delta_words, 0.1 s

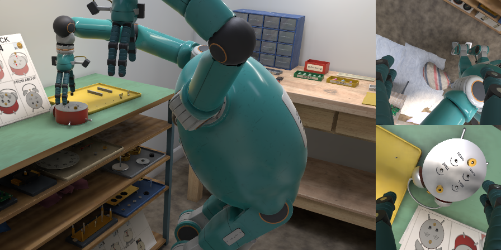R -396 472 1479, 0 100 0, -2 0 -100, 126, tips 0 -75 145, 12 73 146, -12 73 146. L -130 231 991, 0 100 0, 11 0 99, 126, tips 0 75 145, 12 -74 147, -12 -74 147. Base. Camera 559, 2 36 93, 100 -6 0

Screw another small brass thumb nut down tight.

R left 1 down 2 ccw 14 close 18t500513500i500488500m500487500 L right 0 B500500500
